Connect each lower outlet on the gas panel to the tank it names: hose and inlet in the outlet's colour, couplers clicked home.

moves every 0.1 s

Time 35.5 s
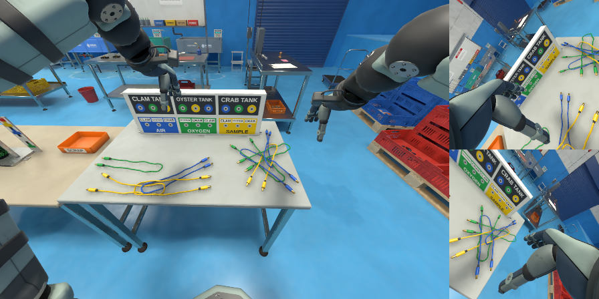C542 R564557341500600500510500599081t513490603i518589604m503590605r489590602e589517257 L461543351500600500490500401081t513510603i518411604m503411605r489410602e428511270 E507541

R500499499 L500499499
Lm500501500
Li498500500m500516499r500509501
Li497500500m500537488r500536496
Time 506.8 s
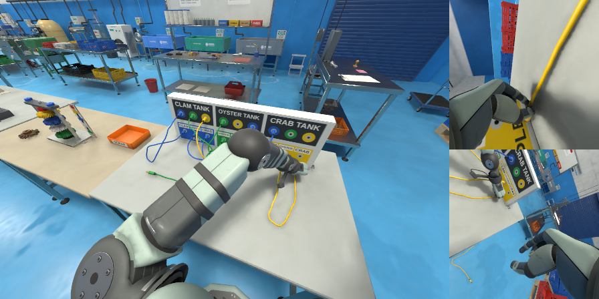C542 R617570275521598497515500599011t513523604i513556605m505536562r491534555e546504224 L581636364509582556401503511000t512469604i514453605m506463553r492466548e510549307 E535541

L496469488502502499500t501491497i501511496
L495461487504502499500t502490497
L494456485505503499500r500499499e488467486
L492452486506503499500e481465488
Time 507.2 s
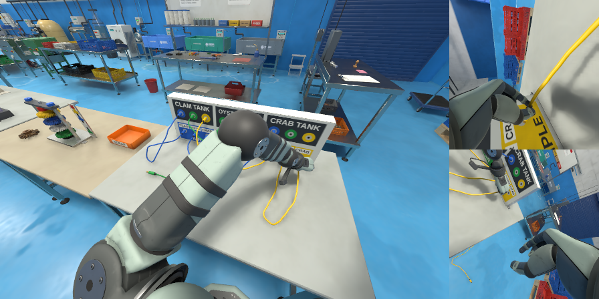C542 R617570275521598497515500599011t513523604i513556605m505536562r491534555e546504225 L580620359512579560401504515000t512470604i513453605m506462552r492465547e506536302 E535541

L488450488506503499500e479465485
L484449490507503499500e479466481
L480449492508504498500
L476453495509503498500
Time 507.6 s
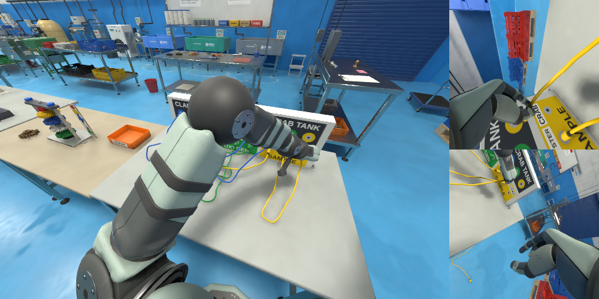C542 R617570275521598497515500599011t513523604i513556605m505536562r491534555e546504225 L574599355517572567402504520000t512470604i513453605m506462552r492464547e496520295 E535541

L471459499508502498500
L466467505507502499500
L461475509506501499500
L455483513505500499500
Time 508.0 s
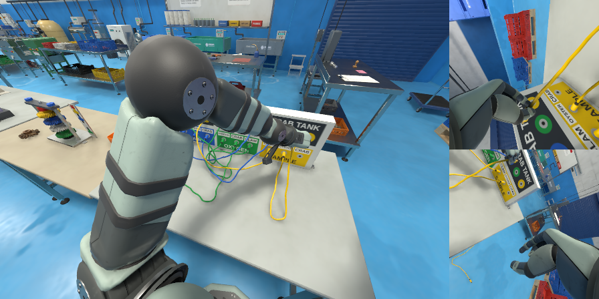C542 R617570275521598497515500599011t513523604i513556605m505536562r491534555e546504225 L560584357520564575403503523000t512470604i513453605m506462552r492464547e484511289 E535541

L451489517505499498500
L449493519504498498500e470494506
L448495519503498499500e472496505
L448496518503498500500e470498507
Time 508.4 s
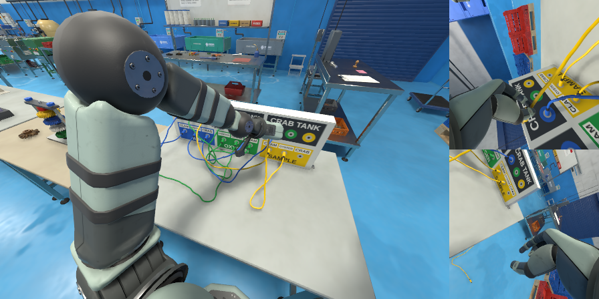C542 R617570275521598497515500599011t513523604i513556605m505536562r491534555e546504225 L539580364520558579402504521000t512470604i513453605m506462552r492464547e471508290 E535541

L448499518503497500500
L448501518503496499500
L449503518502496499500
L453507517502497499500
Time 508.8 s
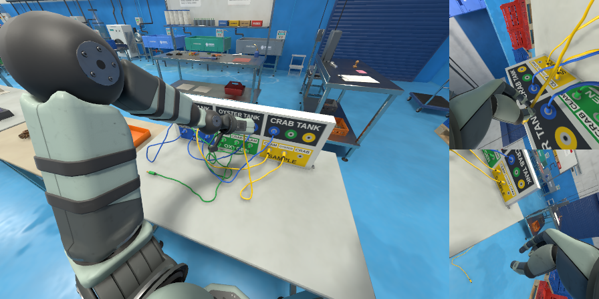C542 R617570275521598497515500599011t513523604i513556605m505536562r491534555e547504225 L517580372516555582401504517000t512470604i513453605m506462552r492464547e457508293 E535541

L461511517502499499500
L471516517502503499500
L484522517502508498500
L495527517502511498500
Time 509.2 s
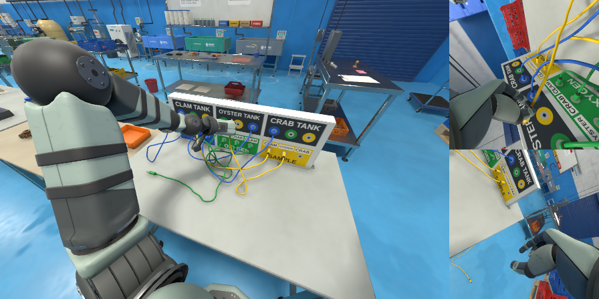C542 R617570276521598497515500599011t513523604i513556605m505536562r491534555e547504225 L504587380521552583402505521000t513470604i513453605m506462552r492464547e446515303 E535541

L504528516501512498500
L508525513501511498500
L507519510501508498500e496527524
L506512507501504499500e495519515
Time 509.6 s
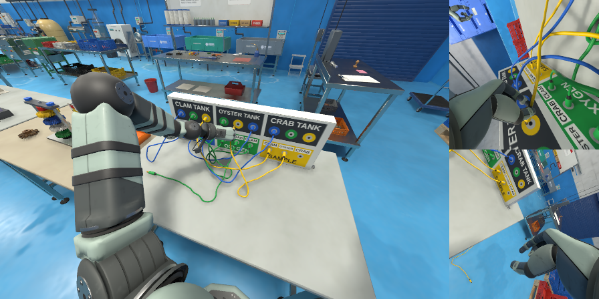C542 R617570275521598497515500599011t513523604i513556605m505536562r491534555e547504224 L506598386534550579407508535000t513470604i513453605m506462552r492464547e443527315 E535541

L503506504
L502502501500501500500
hold
hold
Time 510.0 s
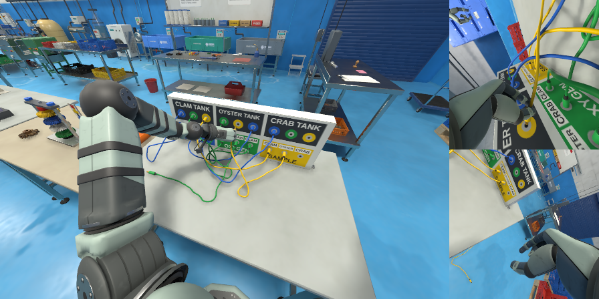C542 R617570275521598497515500599011t513523604i513556605m505536562r491534555e547504224 L507600388536550579407508537000t513470604i513453605m506462552r492464547e443530318 E535541

L500499499
hold
L501498500
L503497501
L505497503
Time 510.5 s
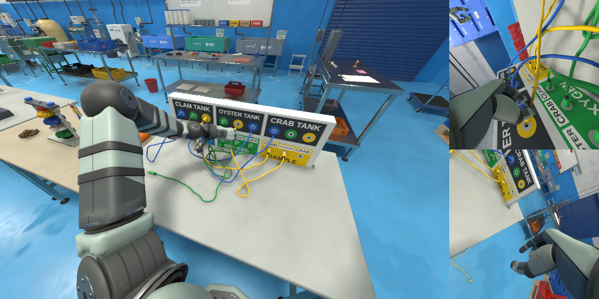C542 R617570275521598497515500599011t513523604i513556605m505536562r491534555e547504225 L508600388536550579407508537000t513470604i513453605m506462552r492464547e443530318 E535541

L506496506
L506496506
L504497506
L503498505
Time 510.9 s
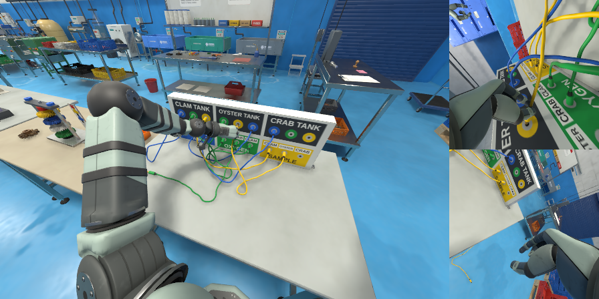C542 R617570275521598497515500599011t513523604i513556605m505536562r491534555e547504224 L510599391536550579407508537000t513470604i513453605m506462552r492464547e445531319 E535541

L502498504
L502497503498499501500
L501494502495499502500
L501491501492498503500t500488496i502512496
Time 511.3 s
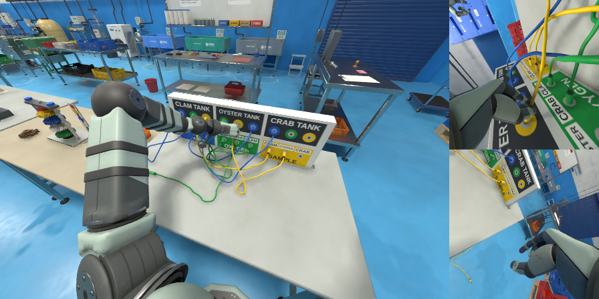C542 R617570275521598497515500599011t513523604i513556605m505536562r491534555e547504225 L510599393535554577407508536000t514470605i513453605m506462552r492464547e446531319 E535541

L501489501491498504500t500486495i502514494
L501488502491498504500t501483494i503516493
L501488502491498504500t501481493i504518492
L501489503491498503500t501479491i504520490
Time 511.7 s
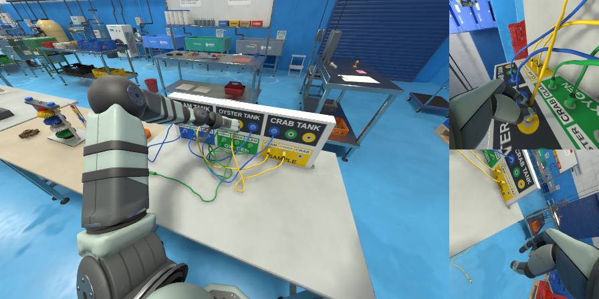C542 R617570276521598497515500599011t513523604i513556605m505536562r491534555e547504225 L510595393529566569406508533000t514470605i514454605m506462552r492464547e448528317 E535541

L501492503493498502500t501477490i504522489
L500494503496498502500
L500497502
hold
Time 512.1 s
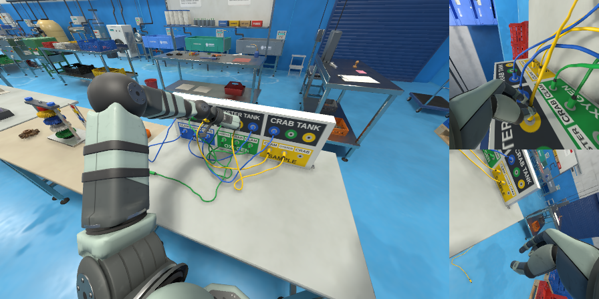C542 R617570276521598497515500599011t513523604i513556605m505536562r491534555e547504225 L510594393526572564405508530000t514470604i515454605m506462552r492464547e449527317 E535541

hold
hold
hold
hold
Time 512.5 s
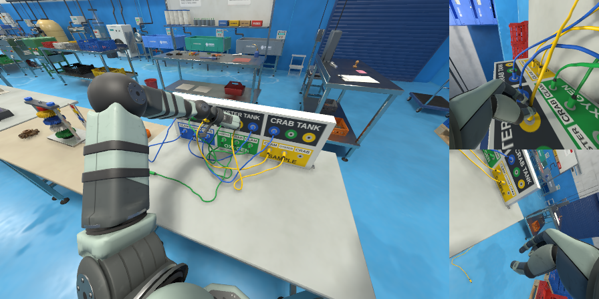C542 R617570276521598497515500599011t513523604i513556605m505536562r491534555e547504225 L510594393526572564405508530000t514470604i515454605m506462552r492464547e449527317 E535541

L501498502t503472486i505527485
Lt503471485i505528483
L502499503501501500500t503470485
L502499504i506529483
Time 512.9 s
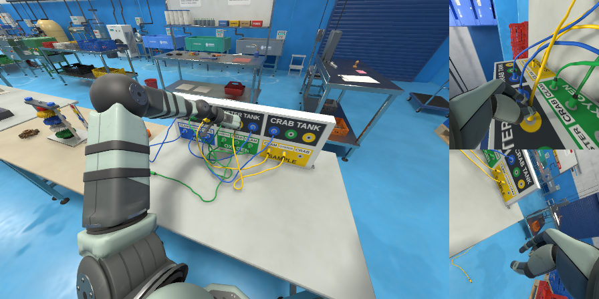C542 R617570276521598497515500599011t513523604i513556605m505536562r491534555e547504225 L511594394527572564405507531000t514469604i514454605m506462552r492464547e450527317 E535541

L502499507
L502499509
L502500512
L502500514
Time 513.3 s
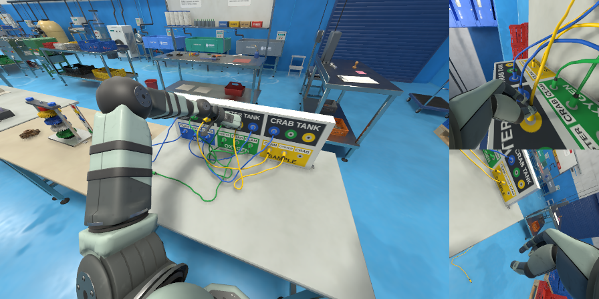C541 R617570276521598497515500599011t513523604i513556605m505536562r491534555e547505226 L512594396527572564406507532000t516469604i514454605m506462552r492464547e451529320 E535541

L502500516
L503501517
hold
hold
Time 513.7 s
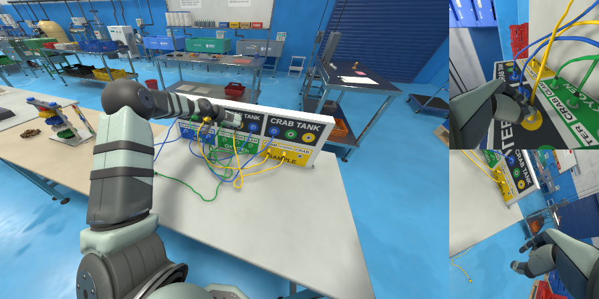C541 R617570276521598497515500599011t513523604i513556605m505536562r491534555e548505227 L512593397527572563406508532000t516470605i514455605m506462552r492464547e452530322 E535541

hold
hold
R500502505500498500500 L500501507
R498502508500496499500 L499500501t499477490i503520490m500500502r500501502
R493503511500492499500 L500501500t498494497i500503497m500501506r500501504
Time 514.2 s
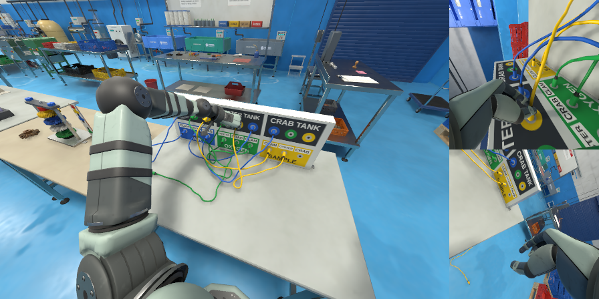C541 R616571277522598498511500599011t513523604i513556605m505536562r491534555e547505225 L511593395527572564405507532000t515470605i514455605m506462553r492465548e450529319 E535541

R488504512500487498500 L500500500t497505499i498491500r500502508
R484504514500482497500 Lt497507500i498489501m500501507
R481505517500479497500 L500498500t497507500i498489501
R480506519501477497500 L500496499t497506500r500500502
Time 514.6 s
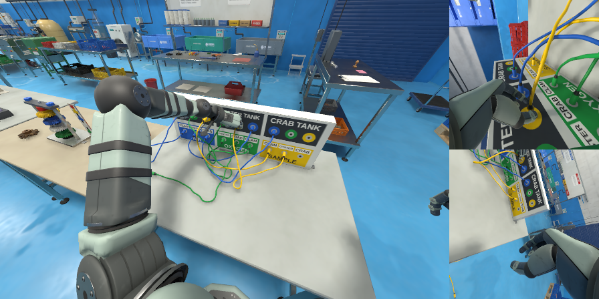C542 R609573284526597504484500599011t513523604i513556605m505536562r491534555e548505226 L511593395527571565405507531011t512477604i512444605m506464561r492466555e450528318 E535541

R479506520502476496500 L500493498500499500500t499502500i500499500m500500502
R478506520502475496500 L500486496498497500500t500499500
R479506520502475497500 L500480495496494501500
R479507520503475497500 L498477490494490503500t501499500i500501500
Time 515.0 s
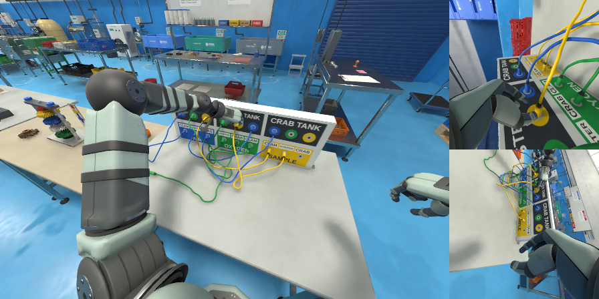C542 R600575294527595517450499586011t513523604i513556605m505536562r491534555e553506228 L511587394522574563403508525011t512477604i513444605m506464563r492466556e451525315 E535541

R480507520503475497500 L497476483492487503500
R480507520503475497500 L496477475489483503500
R480506520503475498500 L494480469487481503500
R479506520504475498500 L492484463487480503500
